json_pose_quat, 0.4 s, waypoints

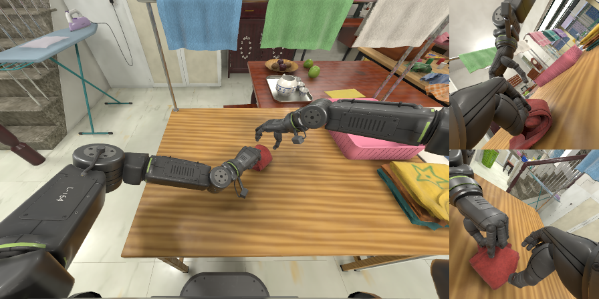R 552 -154 875, 5 6 -100, 59 81 7, 56, tips 13 5 104, 18 73 105, 3 74 105, -11 74 102, -23 76 91. L 513 -127 825, 49 -52 -70, -49 51 -71, 0, tips 17 -37 68, 15 -41 105, 5 -37 62, -9 -34 56, -19 -32 50. Base. Head 0 48. Camera 133 -1 1305, 67 0 -75, 0 -100 0
{"right": {"position": [0.552, -0.154, 0.875], "rotation": [0.014, 0.310, 0.950, 0.035], "gripper": 0.056, "thumb": [0.013, 0.005, 0.104], "index": [0.018, 0.073, 0.105], "middle": [0.003, 0.074, 0.105], "ring": [-0.011, 0.074, 0.102], "little": [-0.023, 0.076, 0.091]}, "left": {"position": [0.513, -0.127, 0.825], "rotation": [0.141, -0.344, 0.856, -0.358], "gripper": 0.000, "thumb": [0.017, -0.037, 0.068], "index": [0.015, -0.041, 0.105], "middle": [0.005, -0.037, 0.062], "ring": [-0.009, -0.034, 0.056], "little": [-0.019, -0.032, 0.050]}, "base": [0.000, 0.000, 0.000], "head": [0.001, 0.839]}

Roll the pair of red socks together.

{"right": {"position": [0.530, -0.171, 0.862], "rotation": [0.059, 0.316, 0.931, 0.172], "gripper": 0.055, "little": [-0.023, 0.075, 0.091]}, "left": {"position": [0.514, -0.127, 0.825], "thumb": [0.017, -0.037, 0.067], "middle": [0.005, -0.037, 0.063], "ring": [-0.009, -0.033, 0.056]}}
